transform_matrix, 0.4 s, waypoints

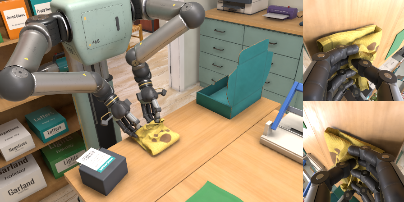R 421 -87 46, 65 24 -72, -74 -1 -67, 0, tips 0 -4 142, 23 0 143, 0 12 147, -23 1 144. L 421 8 49, 65 -24 -72, 75 -1 67, 0, tips 0 5 142, 23 -1 143, 0 -13 148, -23 0 143. Base. Camera 1128 -559 706, -67 52 -52, 65 76 -7
right matrix: 0.170 -0.738 0.653 0.421 -0.971 -0.012 0.239 -0.087 -0.168 -0.675 -0.718 0.046; gripper: 0.000; thumb: 0.000 -0.004 0.142; index: 0.023 0.000 0.143; middle: 0.000 0.012 0.147; ring: -0.023 0.001 0.144
left matrix: 0.166 0.746 0.645 0.421 0.970 -0.006 -0.242 0.008 -0.177 0.666 -0.724 0.049; gripper: 0.000; thumb: 0.000 0.005 0.142; index: 0.023 -0.001 0.143; middle: 0.000 -0.013 0.148; ring: -0.023 0.000 0.143
base: 0.000 0.000 0.000

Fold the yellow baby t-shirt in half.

right matrix: 0.156 -0.746 0.647 0.408 -0.974 -0.008 0.225 -0.089 -0.163 -0.666 -0.728 0.041; thumb: 0.000 0.005 0.137; middle: 0.000 0.000 0.143; ring: -0.023 0.001 0.143
left matrix: 0.163 0.758 0.632 0.415 0.971 -0.010 -0.238 0.011 -0.174 0.652 -0.738 0.044; thumb: 0.000 -0.003 0.138; index: 0.023 0.000 0.143; middle: 0.000 -0.001 0.143; ring: -0.023 0.001 0.143
